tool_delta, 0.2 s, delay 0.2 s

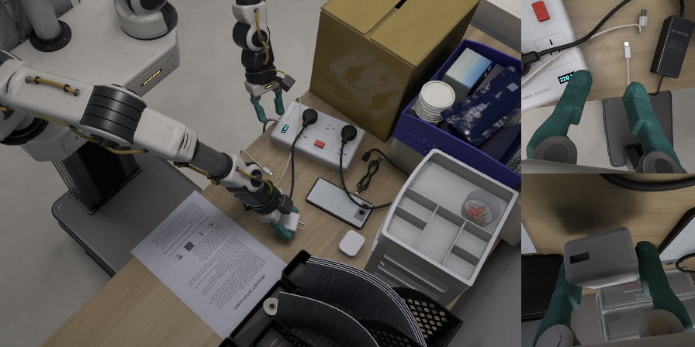R 77 1172 520, 52 84 -13, 26 -2 96, 45. L 36 1073 751, 24 88 -42, -87 0 -49, 29. Camera 1224, 1 88 48, 100 -1 0

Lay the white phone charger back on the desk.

R516500526500500500490 L479481461499501500500
